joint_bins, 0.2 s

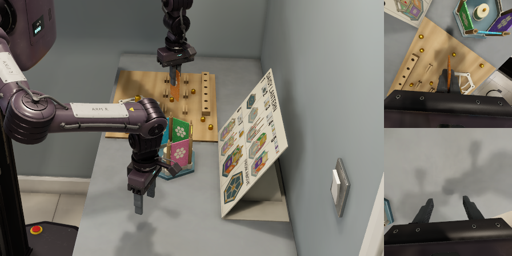R joints 66 45 -87 86 -75 -16 140, 481 -231 95, -1 0 -100, -19 -98 0, 64. L joints 96 52 -111 104 -73 -1 90, 459 253 192, 0 1 -100, -78 -63 0, 2. Torso joints 847. Base. Camera 768 -1345 1123, -12 82 -57, 98 18 4

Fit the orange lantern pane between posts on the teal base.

128 128 126 127 130 128 127 147 138 103 124 132 129 135 178 0 131 128 128 128
